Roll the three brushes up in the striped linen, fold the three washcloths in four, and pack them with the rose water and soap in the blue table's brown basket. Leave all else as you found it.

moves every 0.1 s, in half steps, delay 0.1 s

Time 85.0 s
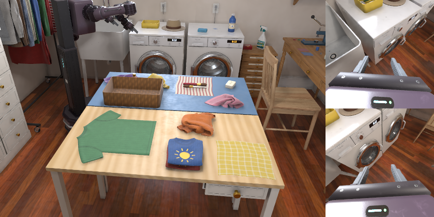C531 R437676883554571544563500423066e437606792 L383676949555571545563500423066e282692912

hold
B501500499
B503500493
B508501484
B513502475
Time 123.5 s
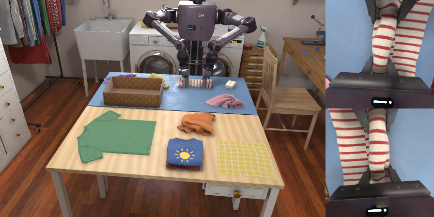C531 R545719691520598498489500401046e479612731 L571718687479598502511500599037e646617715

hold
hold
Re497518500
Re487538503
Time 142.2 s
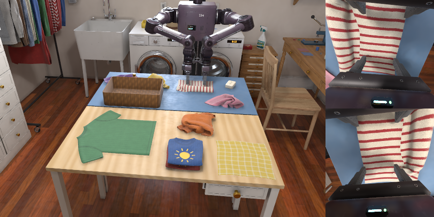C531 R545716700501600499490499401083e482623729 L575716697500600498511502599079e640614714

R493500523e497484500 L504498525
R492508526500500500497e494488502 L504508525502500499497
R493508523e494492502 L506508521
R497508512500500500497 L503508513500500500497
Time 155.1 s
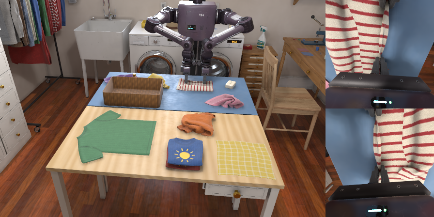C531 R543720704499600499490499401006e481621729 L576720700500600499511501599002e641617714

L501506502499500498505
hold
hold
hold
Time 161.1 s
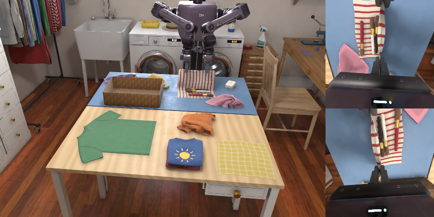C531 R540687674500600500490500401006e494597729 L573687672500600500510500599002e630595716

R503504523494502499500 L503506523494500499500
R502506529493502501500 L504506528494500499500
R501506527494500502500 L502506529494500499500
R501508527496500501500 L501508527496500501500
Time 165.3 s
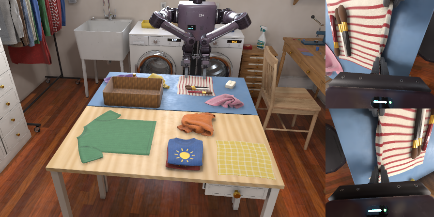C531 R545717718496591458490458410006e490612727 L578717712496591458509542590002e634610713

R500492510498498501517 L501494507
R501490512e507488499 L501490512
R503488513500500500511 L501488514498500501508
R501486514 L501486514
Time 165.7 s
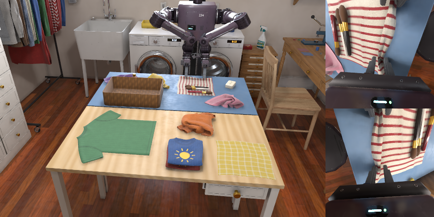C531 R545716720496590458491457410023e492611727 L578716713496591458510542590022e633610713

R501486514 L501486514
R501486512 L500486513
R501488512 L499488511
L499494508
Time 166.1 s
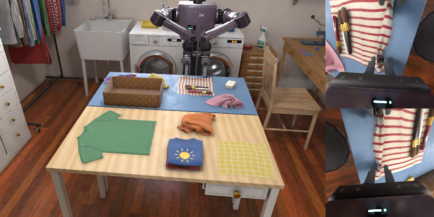C531 R545714722495591458491458410025e492609727 L578714716496590457510543590024e632608713

R501498504 L501498504500500500503
hold
L500498503
hold
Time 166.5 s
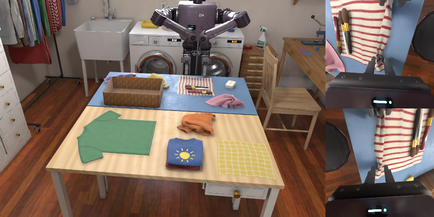C531 R545712723495591458491458410025e493609726 L578713717496590457510543590024e632608713

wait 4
R501498502
hold
hold
R501500502
hold
R498496501502500499504 L500496500502500499503
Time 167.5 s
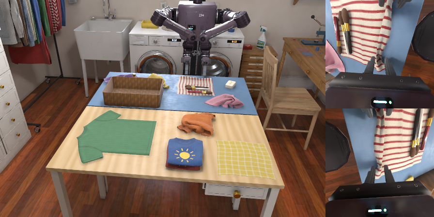C531 R545712723495591458491458410025e493609726 L578712717496590457510543590027e632608713

R489480489507500499500 L495482491509500498500
R478466472514500499506 L491466479514500499508
R472462461516500498500 L488460471517500499500
R473464458516500498500 L487464467519500498500
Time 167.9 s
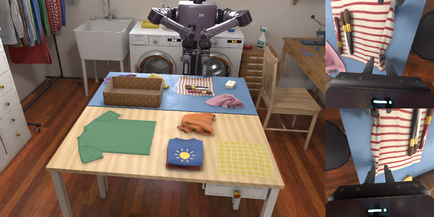C531 R543709720496593463491463408030e486606729 L577709714496593463510537592035e636605714

R474474454519500498500 L487474460519500498500
R476484450519500498500 L485486451517500499500e505492504
R476492443517502499500 L483494439519500498500e493500498
R476498440517502499500 L482500428519502498500e481502495
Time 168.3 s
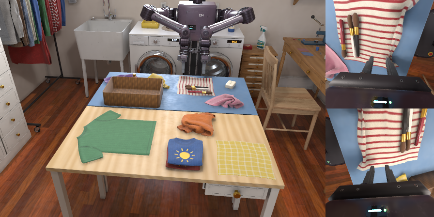C531 R537703709497597476490476403031e474602735 L574703705498597476510524597035e640602716

R478500439519500498500 L479502418519504498500e470510490
R480500435518500497500 L479502410516504498500e453512488
R481498433516500498500 L481502411516504498500
R483498435514500499500e534504481 L484502414514504499500
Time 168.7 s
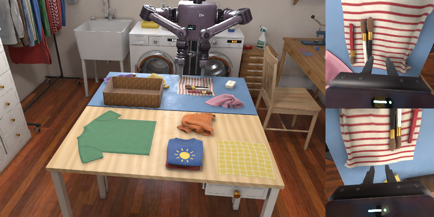C531 R532703695499600490489490401031e474603735 L569704687499600490513510599035e634603714

R485498435510500500500e544502479 L486504423510502500500
R489498437507500499500 L487504431507502499500
R490498442 L492506443
R491500446 L493510455500500500500
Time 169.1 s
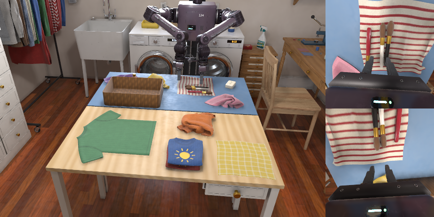C531 R528703680500600499489499401031e482604731 L566705669500600500516500599035e620607712

R494508446500500500500 L497530467
R496514450 L499542476
R498512471 L502532486
R501502492498500501500
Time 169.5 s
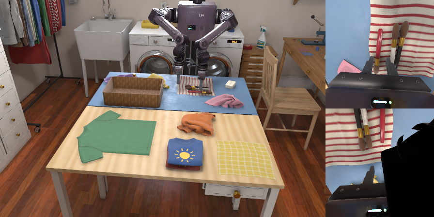C531 R527704669500600500489501401031e490607727 L564710661500600501516499599035e611613712

hold
hold
hold
hold
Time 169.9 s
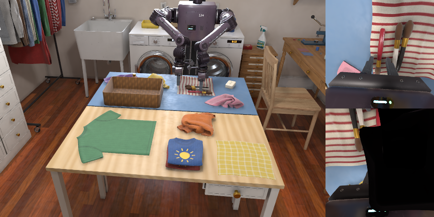C531 R527705667500600500489500401031e491608727 L564712660500600500516500599035e611614712

L502500503
L502500503
hold
hold
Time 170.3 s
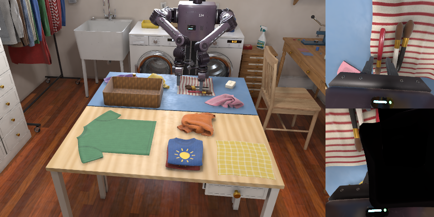C531 R527706666500600500489500401031e491608727 L564713660500600500516500599035e611614712

hold
L502506503
L502514503
L502522503500502500500
L502526503
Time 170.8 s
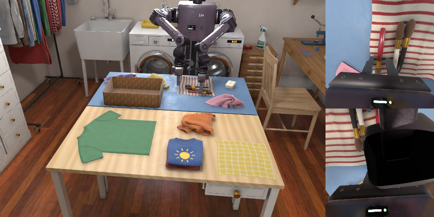C531 R526706666500600500489500401031e491608727 L564715660500600500516500599035e610615712

L501522504
L501516504
L502508503
hold
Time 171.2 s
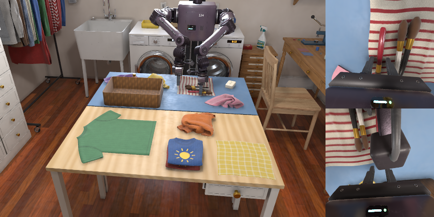C531 R526706666500600500489500401031e491608727 L564720660500600501517499599035e609618712

hold
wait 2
L502496506
hold
hold
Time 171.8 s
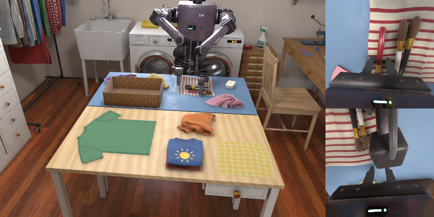C531 R526706666500600500489500401031e491608727 L565720660500600500517500599035e610619712

hold
L501498502498500501496
hold
L501498504500500500500
hold
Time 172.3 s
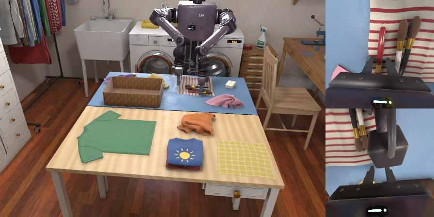C531 R526706666500600500489500401031e491608727 L565720660500600500517500599035e610618712

L501498504500500500496
hold
L502498503500500500496
hold
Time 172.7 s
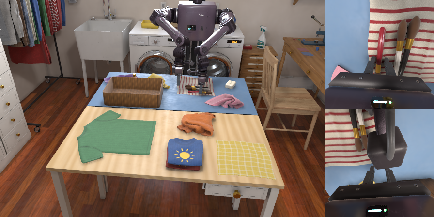C531 R526706666500600500489500401031e491608727 L564719660500600500517500599027e610618712

L502498503500500500496
hold
L502498503500500500496
hold
hold
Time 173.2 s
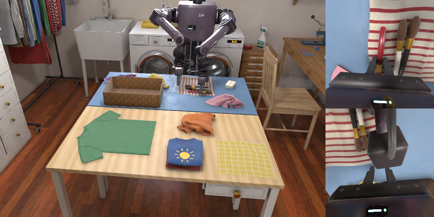C531 R526706666500600500489500401031e491608727 L565719660500600500517500599019e610618712

hold
L498482504
L498468504
L501466507
L500474513
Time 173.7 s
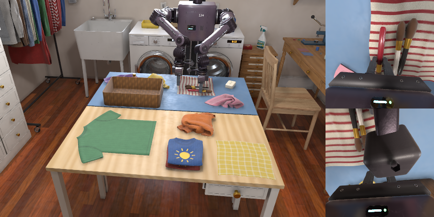C531 R526706666500600500489500401031e491608727 L564716660500600500517500599019e611616712

L497478522e507482499
L497482535e517480499
L497486548e524486499
L496490556500498500500e527490499
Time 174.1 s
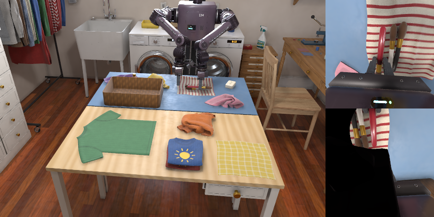C531 R526706666500600500489500401031e491607727 L563711664500600500517500599019e614611712

L494492558e523492500
L497498558e520498500
L497504558500498500500e514504499
L496508556500496500500e510502500
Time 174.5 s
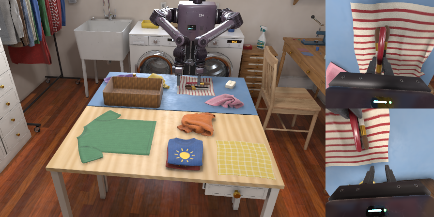C531 R527706666500600500489500401031e491608727 L562710677500600500516500599019e621609712

L496512551500496500500e507506499
L497514542500496500500
L498516530
L499520518
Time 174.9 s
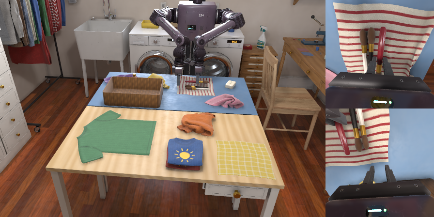C531 R527705666500600500489500401031e491608727 L562713687500600499513501599019e624610712

L499528511
L499530508
L501520504
hold
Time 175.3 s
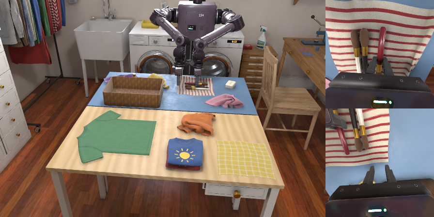C531 R527706666500600500489500401031e491608727 L561719690500600500513500599019e623613712

hold
hold
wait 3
L500500500
hold
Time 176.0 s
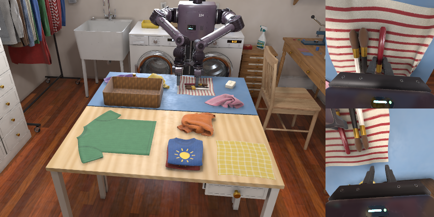C531 R526706666500600500489500401031e491608727 L561719690500600500513500599019e623614711

hold
hold
L501500502500498500511
hold
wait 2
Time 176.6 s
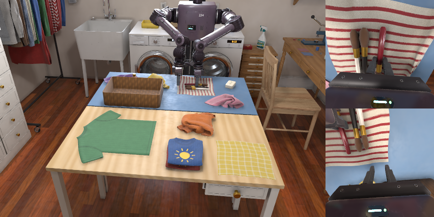C531 R527706666500600500489500401031e491608727 L561720690500600500512500599019e623614711

hold
hold
hold
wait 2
Le506518498
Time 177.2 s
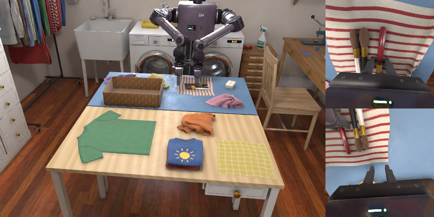C531 R527706666500600500489500401031e491608727 L561720690500600500512500599030e623614711

Le510528497
L501492502
L501476502500502500500
R500498503 L501464502
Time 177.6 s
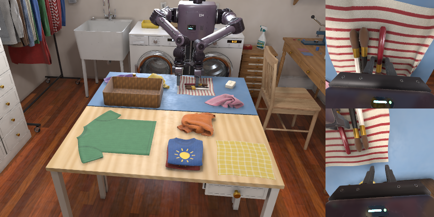C531 R527706666500600500489500401031e491608727 L561719690500600500512500599030e624617711

L501466502
R500502503 L503472498
R503502500 L505480494
R506504501 L507486487
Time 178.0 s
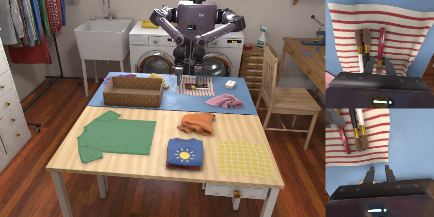C531 R526706666500600500489500401031e491608727 L561713689500600500513500599030e626614712

R510504500 L510490477
R514506499 L513490467500498500500
R518506497 L518492458
R519508495 L520494454
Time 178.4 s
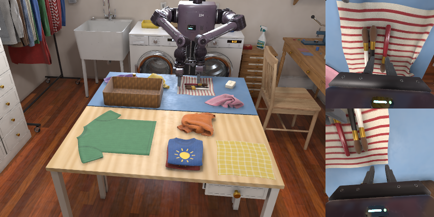C531 R528707666500600500489500401031e494609726 L563710684500600500512500599030e626613712

R520510497 L520494451
R522510498 L520496451
R520510497 L520498457499498498500
R522510496 L519504460
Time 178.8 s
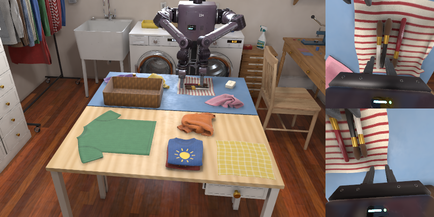C531 R533710664500600500489500401031e498611725 L568709673500600500512500599030e625612712

R523510497 L519508460
R523512497 L519514463
R523512497 L518518468
R517514499 L514518476
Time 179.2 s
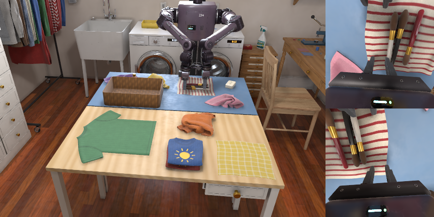C531 R538712663500600500489500401031e504614724 L572711663500600500511500599030e622614711

R511516501 L508518484
R504518502 L505522491
R501524502 L502528496
R500526503 L500526500
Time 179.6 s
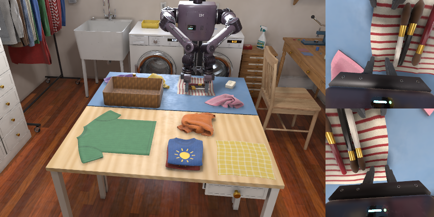C531 R541716662500600500489500401031e508617724 L574716659500600500511500599030e619618711

L500514503
R499502506
hold
hold
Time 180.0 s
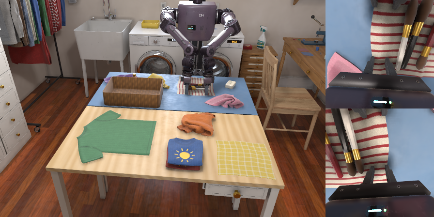C531 R541720662500600500489500401031e509620724 L574720658500600500511500599030e618620711

hold
hold
R498498504
R496498505
hold
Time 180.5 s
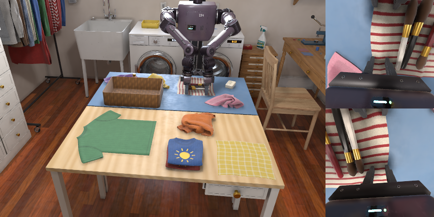C531 R541720662500600500489500401031e509620724 L574720658500600500511500599030e618620711

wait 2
R500500503 L501500504
R500502503 L501504504
R499502506 L500506503
R499502506500500500495 L501506502500500500495
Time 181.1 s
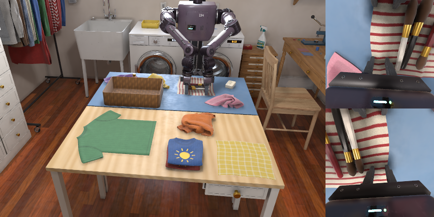C531 R541720662500600500489500401031e509620724 L574720658500600500511500599030e618621711

R499502506 L501506504
R499504506 L501508507
R501504507500500500495 L502506509
R499504508 L502506509500500500495
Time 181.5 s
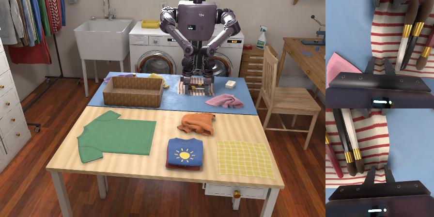C531 R541720662500600500489500401026e508620724 L574720658500600499511501599025e618621711

R499504508500500500495 L503508510
R499504508 L503506510500500500495
R499504508502500499496 L501506512
R500502510 L502508509502500499495
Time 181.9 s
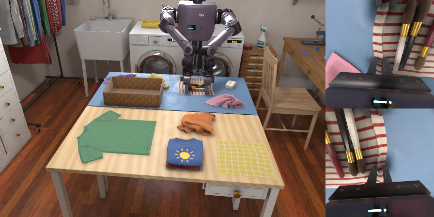C531 R541720663500600499489499401016e507620724 L574720659500600499511501599015e619621711

R500502510500500500497 L500508510
R500504510 L500506510500500500497
R499502508500500500497 L501506512
R500502510 L501506512500500500497
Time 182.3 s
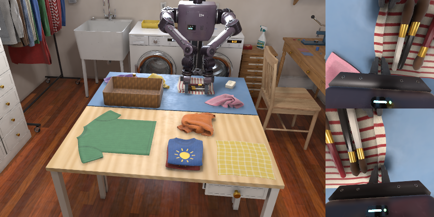C531 R541720664500600499489499401008e506619724 L574720660500600499511501599007e620620711

R498504507500500500497
L503506508502500499497
R498502504
R498502504501500502505
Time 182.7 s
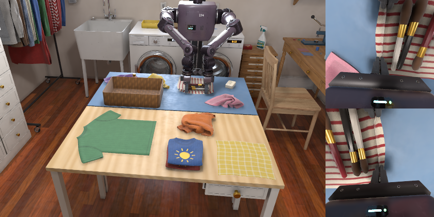C531 R541720665500600499489499401002e505619724 L574720661500600499511501599002e621620711

L502506506502500499505
hold
hold
hold
